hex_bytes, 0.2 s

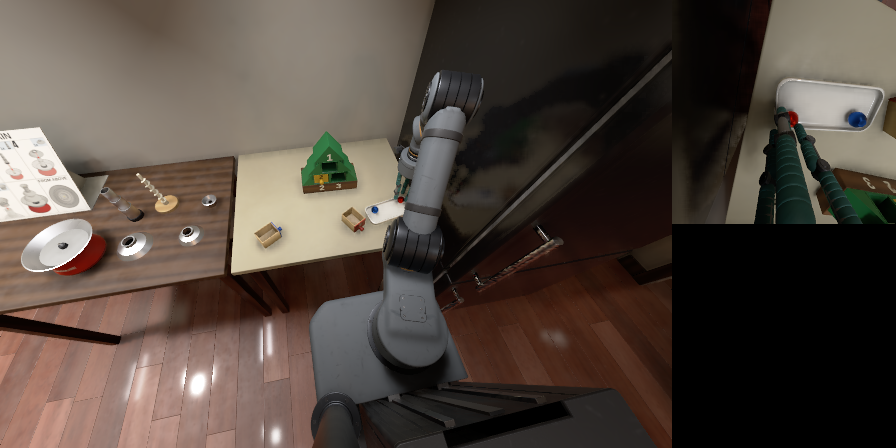R 260 711 596, 0 100 0, -33 0 -94, 32. Camera 1542, 0 84 54, 100 0 0

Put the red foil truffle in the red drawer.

7FF7FD734800800800C1F
